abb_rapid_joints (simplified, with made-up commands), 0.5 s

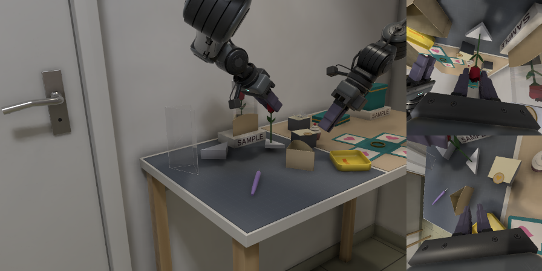R joints 27 47 -88 104 -10 -27 -92, 317 -79 96, 29 50 -82, 32 -85 -41, 16. L joints 30 19 -49 69 -57 -10 12, 458 -14 140, 2 -71 -71, 100 3 0, 26. Torso joints 628. Base. Camera -328 713 408, 81 -50 -32, -54 -84 -5
T_ROB_R: MoveAbsJ [27.4,46.6,-88.0,104.4,-10.0,-27.4,-91.5], v10, fine, tool0;
T_ROB_R: g_MoveTo 16.0;
T_ROB_L: MoveAbsJ [29.7,19.1,-49.1,68.8,-56.9,-10.0,11.9], v10, fine, tool0;
T_ROB_L: g_MoveTo 26.2;
Set_torso [627.5];
Set_base [0.0,0.0,0.0];

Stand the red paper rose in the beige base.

T_ROB_R: MoveAbsJ [27.3,46.7,-88.1,104.5,-9.9,-27.4,-91.6], v10, fine, tool0;
T_ROB_L: MoveAbsJ [30.4,25.5,-46.1,88.8,-69.7,-11.9,23.2], v200, fine, tool0;
T_ROB_L: g_MoveTo 21.8;
Set_base [0.0,-0.1,0.0];
